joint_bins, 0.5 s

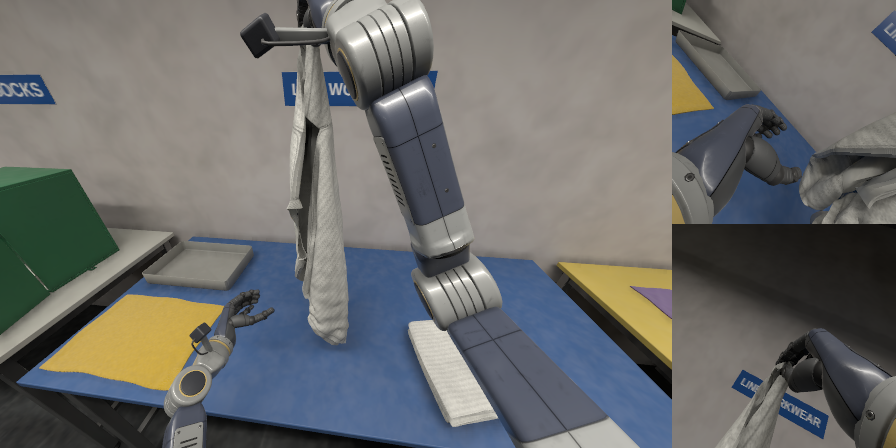R joints -16 98 -25 72 1 -56 26, 578 104 828, 88 40 -27, 24 11 96, 0, tips 11 52 119, 21 58 126, 3 61 126, -12 53 122, -28 54 109. L joints 55 -7 -28 107 56 -36 25, 531 262 240, 75 -64 -17, -65 -76 0, 65, tips 15 -7 125, 21 -86 125, 4 -86 125, -12 -88 121, -28 -89 109. Torso joints 659. Base. Head 6 30. Camera 124 10 746, 86 9 -50, 10 -99 0

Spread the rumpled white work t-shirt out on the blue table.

128 128 128 128 128 128 128 0 128 128 128 128 128 128 128 128 128 128 128 128 128 128 128 119 140 114 116 107 147 152 172 128 128 128 128 128 128 128 128 128 128 128 128 128 128 128 128 128 128 128 128 128
